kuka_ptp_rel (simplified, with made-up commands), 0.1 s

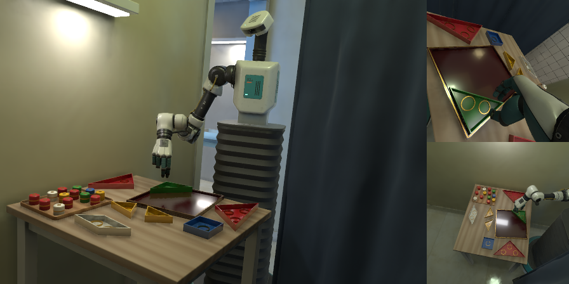R joints -8 25 120 31 -77 -10, 383 -283 886, -6 -3 -100, 92 39 -7, 27, tips 16 26 124, 24 68 125, 6 68 126, -10 41 64, -21 39 59. Torso joints 426. Base. Camera 1566 222 1206, -96 -25 -14, -27 96 9

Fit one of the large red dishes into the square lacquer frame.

PTP_REL {A1 -1.09, A2 0.69, A3 0.10, A4 -2.13, A5 1.77, A6 4.24}
GRIP(27.3)
